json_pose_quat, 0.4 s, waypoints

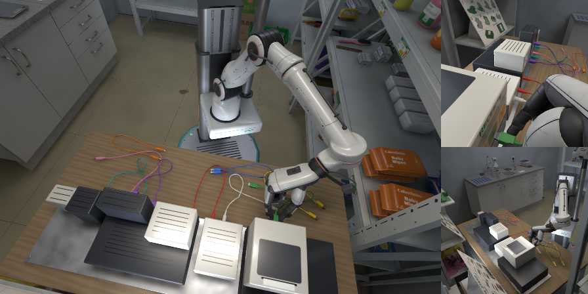R 707 -7 115, 45 -19 -87, -41 -91 -1, 3, tips 21 49 176, 22 81 178, 9 64 89, -15 61 80, -31 59 72. Base. Camera 866 -269 810, -54 18 -82, 23 97 5
{"arm": {"position": [0.707, -0.007, 0.115], "rotation": [0.048, 0.945, -0.205, 0.249], "gripper": 0.003, "thumb": [0.021, 0.049, 0.176], "index": [0.022, 0.081, 0.178], "middle": [0.009, 0.064, 0.089], "ring": [-0.015, 0.061, 0.080], "little": [-0.031, 0.059, 0.072]}, "base": [0.000, 0.000, 0.000]}

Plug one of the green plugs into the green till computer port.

{"arm": {"position": [0.673, 0.012, 0.133], "gripper": 0.000, "thumb": [0.024, 0.069, 0.170], "index": [0.026, 0.061, 0.171], "middle": [0.009, 0.064, 0.090], "ring": [-0.015, 0.062, 0.079], "little": [-0.030, 0.059, 0.073]}}
